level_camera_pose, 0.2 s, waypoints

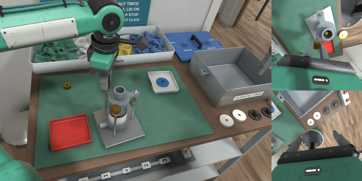R 471 332 436, 0 100 0, 99 0 -13, 110. L -41 409 417, 1 100 -1, -18 -1 -98, 23. Base. Camera 591, 8 72 69, 99 -12 0
R618583359500600500599500487110 L490602354501600499482499402023 B500500500

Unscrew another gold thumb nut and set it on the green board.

L490602354502600500500500400013
